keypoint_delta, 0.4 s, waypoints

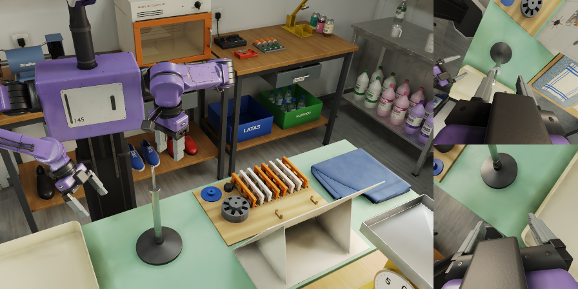R -362 876 847, 53 83 -17, -32 1 -95, 94. L -104 626 803, 0 100 0, 79 0 -61, 50. Base. Camera 1006, 2 60 80, 100 -3 0

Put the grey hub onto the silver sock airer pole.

R500500500 L575498530522500564475500435 B500500500
